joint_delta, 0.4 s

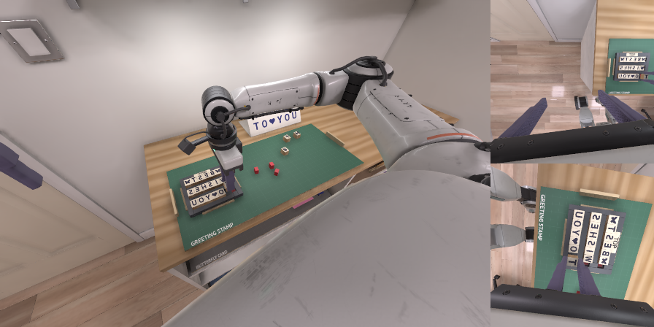R joints 91 45 -94 113 -91 86 -13, 413 -178 71, 0 0 -100, 99 -15 0, 25. L joints 124 41 -98 94 -63 102 -125, 440 200 297, 0 0 -100, 0 -100 0, 128. Torso joints 324. Base. Camera 135 -46 492, 55 -39 -74, -58 -82 0

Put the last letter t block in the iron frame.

R494501498501494494500496 B500500500
